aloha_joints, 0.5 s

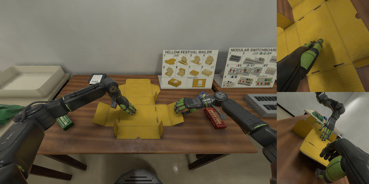R joints 39 53 -46 71 130 -76 -94, 459 -259 44, 3 47 -88, 3 88 47, 32, tips 15 23 124, 21 70 125, 4 71 125, -12 72 122, -28 74 109. L joints 64 32 -74 90 72 -80 -21, 469 119 34, -9 40 -91, -22 88 41, 31, tips 55 -104 74, 27 -143 97, 5 -155 100, -17 -142 101, -39 -120 88. Torso joints 393. Base. Head 0 45. Camera 103 -1 585, 71 0 -71, 0 -100 0
[1.121, 0.550, -1.293, 1.577, 1.262, -1.389, -0.370, 0.32, 0.055, -0.104, 0.074, 0.027, -0.143, 0.097, 0.005, -0.155, 0.100, -0.017, -0.142, 0.101, -0.039, -0.120, 0.088, 0.677, 0.932, -0.795, 1.237, 2.271, -1.335, -1.649, 0.34, 0.015, 0.023, 0.124, 0.021, 0.070, 0.125, 0.004, 0.071, 0.125, -0.012, 0.072, 0.122, -0.028, 0.074, 0.109, 0.393, 0.000, 0.000, 0.000, -0.001, 0.785]

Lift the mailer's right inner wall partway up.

[1.117, 0.543, -1.302, 1.561, 1.256, -1.392, -0.375, 0.30, 0.056, -0.104, 0.075, 0.027, -0.143, 0.097, 0.003, -0.151, 0.104, -0.017, -0.145, 0.098, -0.040, -0.123, 0.086, 0.675, 0.917, -0.799, 1.236, 2.260, -1.322, -1.647, 0.35, 0.015, 0.022, 0.124, 0.021, 0.071, 0.125, 0.004, 0.071, 0.125, -0.012, 0.072, 0.122, -0.028, 0.073, 0.109, 0.393, 0.000, 0.000, 0.000, -0.001, 0.785]
